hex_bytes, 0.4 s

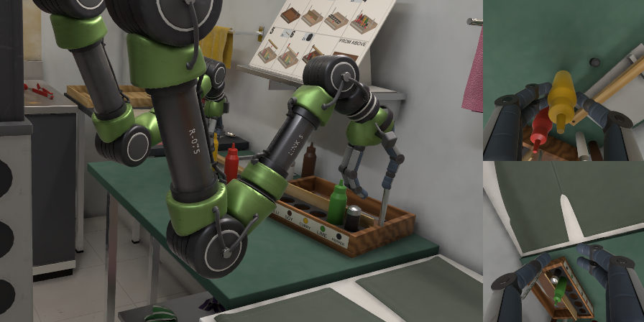R 280 306 950, 23 97 8, -92 24 -30, 39, tips 0 -28 145, 12 27 146, -12 27 146. L -48 415 1541, 1 100 0, 33 0 94, 32, tips 0 24 145, 12 -25 146, -12 -24 146. Base. Camera 532, 3 28 96, 100 -10 0

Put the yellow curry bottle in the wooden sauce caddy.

8058017FF800800800B0D8008008008008008008008008005E54D76F18047F88E0DE2800800800800800800800800800800800800
